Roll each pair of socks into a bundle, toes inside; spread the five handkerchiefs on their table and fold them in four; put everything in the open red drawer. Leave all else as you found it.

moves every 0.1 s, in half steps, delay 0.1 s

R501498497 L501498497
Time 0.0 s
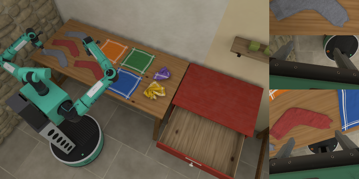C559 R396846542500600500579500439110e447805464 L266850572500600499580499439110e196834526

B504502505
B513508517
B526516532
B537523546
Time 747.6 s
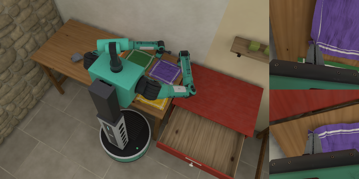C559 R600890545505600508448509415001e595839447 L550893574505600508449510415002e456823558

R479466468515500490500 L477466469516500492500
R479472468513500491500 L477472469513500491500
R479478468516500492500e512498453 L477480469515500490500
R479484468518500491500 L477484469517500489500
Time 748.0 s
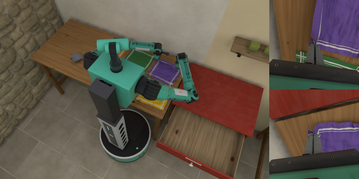C559 R596883539512597519450522417001e598840436 L546885567512597519450523417002e447823562

R479486468517500489500 L478488466517500489500
R478488466517500489500 L478488466517500489500
R477490464517500489500 L476492465517500489500e480502506
R476494465517500489500 L476494465517500489500
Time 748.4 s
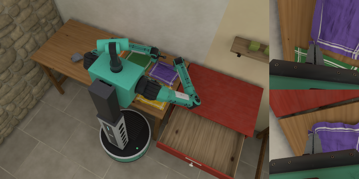C559 R592880533518594530451535420001e600840423 L543883561519593531452536420002e441825564

R477498464517500489500 L476498465517500489500
R476504463517500489500 L475506464518500491500
R475512464517500489500 L475512464518500491500
R476516463517500489500 L475516464517498489500
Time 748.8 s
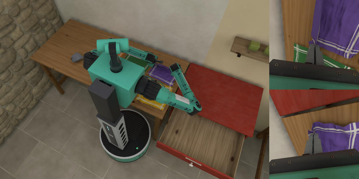C559 R587880524527586544455551427001e600840411 L537883552527586544455552427002e437827564

R476518465519500488500e491502448 L476520465517498489500
R476520467517500489500 L477520469517500489500
R479522468512500494500 L480522470512500494500
R480524470509500495500 L480524470509500495500
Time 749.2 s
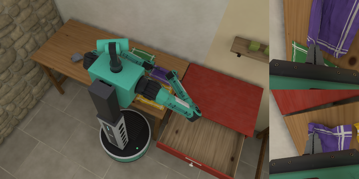C559 R583884517533578553460563433001e597841399 L533886545532578554460563433002e435832561

R481524472506500495500 L481526472507500496500
R482526473504500495500e478516471 L480526474505500497500
R483528475505500497500e467526465 L483530475504500495500
R485528479507500496500e462530465 L485528479504500495500
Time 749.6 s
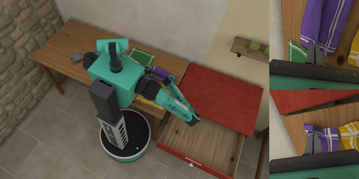C559 R579889511536573558462568437001e594843392 L529892539535573559462568438002e434837558

R491518487e476520479 L489518488504500498500
L495504496
hold
hold
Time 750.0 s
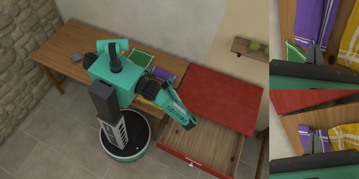C559 R577895507537571561463571440001e589847386 L527897535537570561463571440002e433840556

hold
hold
R496500497e493506499 L497500499
R496502497e485512497 L497504499
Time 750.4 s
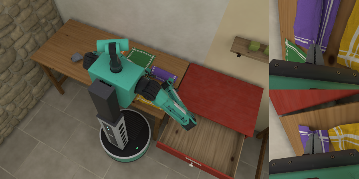C559 R577895507537571561463571440001e589847387 L527897535537571561463571440002e433840556

R496504497e481514494 L496504497
R496504497500500500510e484512495 L496504497500500500506
R500498500500500500506e491508500 L497500499
L499496503500500500505
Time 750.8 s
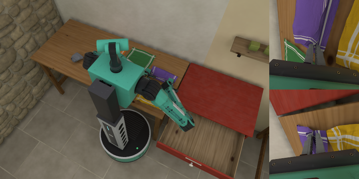C559 R577896507536571561463571440011e585849385 L527898535537571561463571440006e433841556

R499494503 L500494504
R499492503499500498511 L499494503500500500505
R499492503 L499494503
R498494501500500500506 L498494501
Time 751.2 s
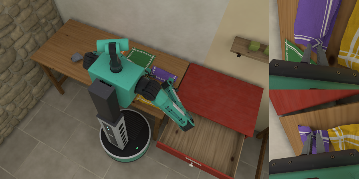C559 R577895507537571560464571439016e585850385 L527897536537571560463571440016e433840556

R494494492499500503500 L494494492498500501500
R488494481496500502500 L488494481496500502500e501498502
R484496477496500502500 L484496477495500503500
R484498477495500503500 L485496479495500503500
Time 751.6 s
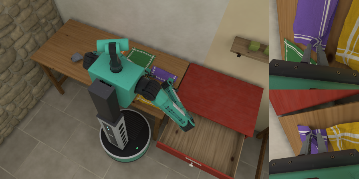C559 R576894506536572559463569438016e586849385 L526896534536572560462570439016e433840557

R485496479495500503500 L485498479496500502500
R485496479495500503500 L484498477496500502503
R486496478495500503500 L484498477495500503500
R486496478496500502500e506490495 L486496480495500503500
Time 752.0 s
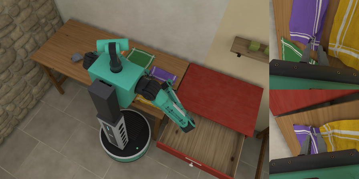C559 R573894500534575556461566435016e586848382 L523896529535575557461566436019e433841556

R489498488498500501500 L491498487
hold
hold
hold
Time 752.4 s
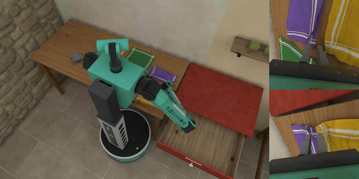C559 R571893498533576555461565435016e586846381 L521896527534576555460565435019e432842555

hold
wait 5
R496474500493492504503 L491478500495500503500
R494452501486482507505 L482456500488500508503
R491446505483478506500 L477450503487500509500e489472523
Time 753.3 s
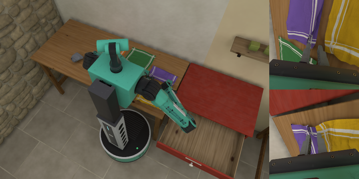C559 R571892498531578554461563432019e588845382 L521894527533577554460563434019e432841556

R489452505483478506500 L476456506488500506500
R488464506482478509500 L476462506488500506500
R488476508483478506504 L474470507487500509500
R487488514485474501500 L472478512488500508500
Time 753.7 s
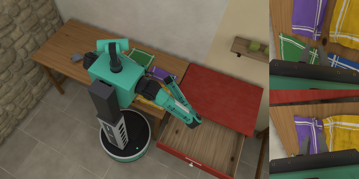C559 R570882499518586548471551419021e596839388 L516885528528584546456554428022e429836560

R482496518486470498500 L472484515491498505503
R475498526485466497500e512504554 L472488516491498505500
R470500533485466497500 L472488519491498505500
R465500538487466496500 L472488524491500505500
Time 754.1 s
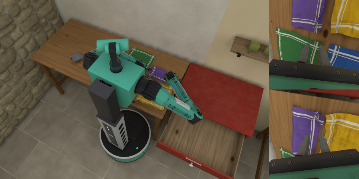C559 R567880503510591541487542410025e599839397 L512881530524588540455547424025e423833563

R461500542487466496504 L472490528492500506500
R457498547487466496500 L472488532492498506500
R456498550485466497500 L473490536491498505500
R454500551485468497500 L474490540491498505500
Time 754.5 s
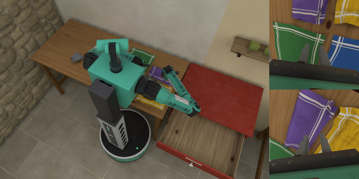C559 R558881513502595532516531406029e598843413 L505879537519592533453538420025e415830566

R452500551487468496500 L472492541491498505500
R454498551487466496500 L472492546491500505500
R456498550487466496504 L471492549491500505503e459470512
R457500547487466496500 L471490553491498505500
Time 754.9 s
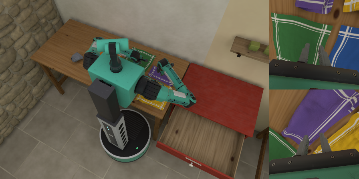C559 R548881525499598521540520410029e594846433 L499877546516595526453531417025e405825568

R459500543487466496500e478488583 L472492555492498506500
R463498537487468496500e480484575 L472492559492498506500
R469498532487468496500 L471492562491498505500
R474500524487466496500 L470494565491500505500
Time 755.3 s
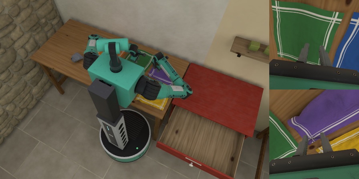C559 R540881534498599511560510420033e589844451 L494876557512597521453524415028e397819570

R480500519487468496503 L472494568491500505500
R484502513492476497500 L471494571491498505500
R488508511497484499500 L470494574492498506500
R490516507500488500500 L470494578492498506500
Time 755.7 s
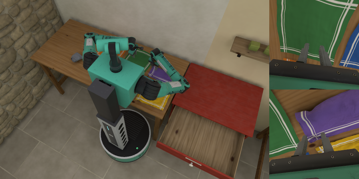C559 R535882539500600500577500437036e585841462 L487875572508599514453516413028e389814571

R492520506501488502500 L471496580491498505500
R493524504501488502500 L469496583491500505500
R495524503502488499500 L468496586492500506500
R498514501 L469498588492498506500
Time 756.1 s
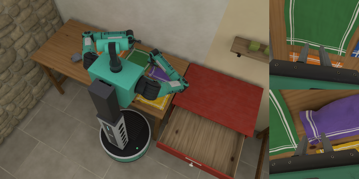C559 R533886541500600500584500446036e583842463 L479874593504600506453507412028e386811571

R499504498 L471498584493498504500
L482496552496500502500
L495496516
hold
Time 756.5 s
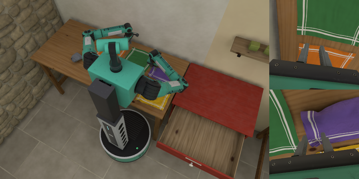C559 R532889542500600500586500448036e583842463 L473874610501600500454500411028e388809572

hold
hold
hold
R503498496
R503500496 L502498495
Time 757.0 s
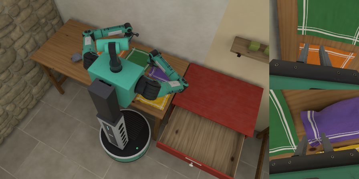C559 R532889542500600500586500448036e583842463 L473874610501600500454501411028e388809572

hold
R501498497
hold
hold
R498506496500500500494
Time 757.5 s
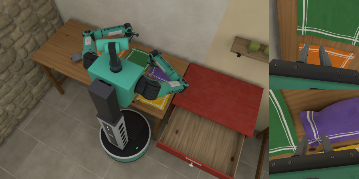C559 R533889542500600500586500448036e583842463 L474874610500600501454501411028e388809572

R497516495500500500488
R496520493
R496518493500500500494
R496518493
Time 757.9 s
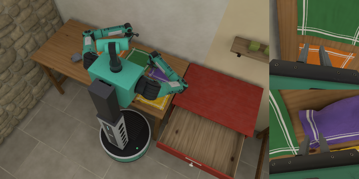C559 R532892541500600500586500448018e582843462 L474874610501600501454501411028e388809572

R496518493500500500494
R496518493
R495516491
R494510488
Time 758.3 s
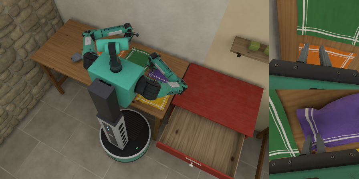C559 R531896540500600500586500448012e581845461 L474874610501600501454501411028e388809572

R492502484
R491500482
R491500482
R491500482
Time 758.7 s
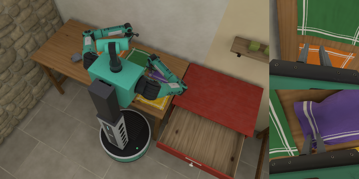C559 R529898537500600500586500448012e581847460 L474874610501600501454501411028e388809572

R489500483
R489500483
R492498484e504498495
R495500489
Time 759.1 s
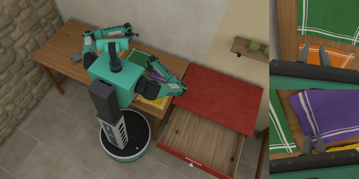C559 R527898533500600500586500448012e581848458 L474874610501600501454501411028e388809572

R497502495
R500504496
R501504497
hold
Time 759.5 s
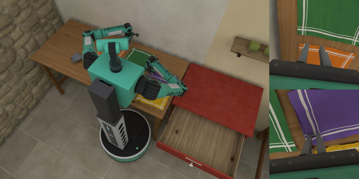C559 R526899533500600500586500448012e581848457 L474874610500600500454501411028e388809572

hold
hold
R501498497501500502504
R500484496
R500468496500500500503
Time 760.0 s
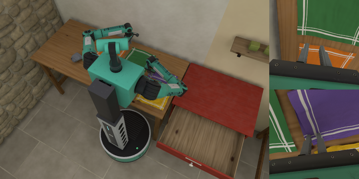C559 R526899533500600500586500448016e581848457 L474874610501600500454501411028e388809572

R500458496
R501462497500500500504
R508478507
R513494516500500500504
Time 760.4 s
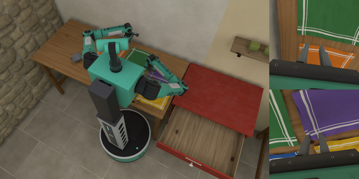C559 R526892532500600500586500448023e583846458 L474874610501600501454501411028e388809572

R514500520
R517500520500500500504
R515500521
R515500521502500499504
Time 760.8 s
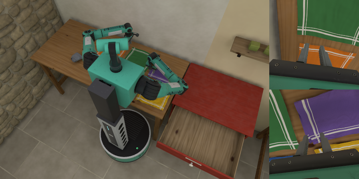C559 R530891537500600500586500448031e583845460 L474874610500600501454501411028e388809572

R515500521
R516502519
R509500509
R503498501
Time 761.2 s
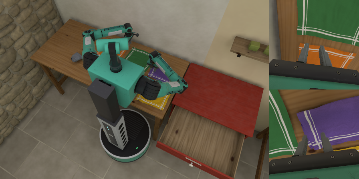C559 R533892542500600500586500448035e582843462 L474874610501600501454501411028e388809572

hold
hold
R499508498
R499520498
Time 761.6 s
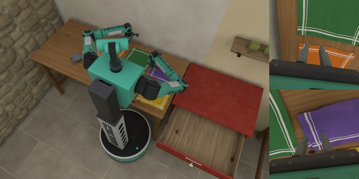C559 R533892542500600500586500448035e582843463 L474874610501600501454501411028e388809572

R496524497
R496522497
R496522497
R496520497e496502502
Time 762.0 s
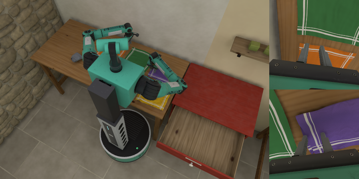C559 R533897542500600500586500448035e581845462 L474874610501600501454501411028e388809572

hold
R501502497500500500497
hold
hold
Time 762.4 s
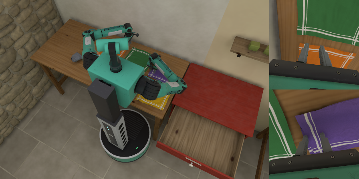C559 R532899542500600500586500448033e581845462 L474874610501600501454501411028e388809572

hold
hold
R501504497
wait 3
R501504497500500500494
R503504496
R505504493500500500494
R507504492
